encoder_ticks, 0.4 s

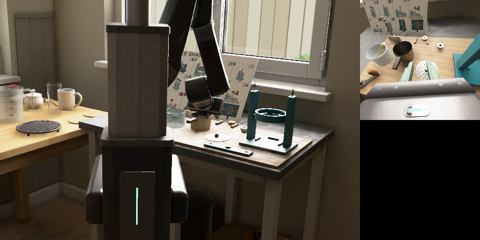R joints 64 32 126 127 42 23, 365 -261 108, 76 -34 -55, -43 -90 -4, 34. Torso joints 433. Base. Camera -1136 -4 505, 96 -9 -27, -9 -100 3
2772,2416,3483,3489,2522,2313,34,433,0,0,2048

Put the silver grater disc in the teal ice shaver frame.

2764,2505,3447,3559,2497,2228,34,433,0,0,2048
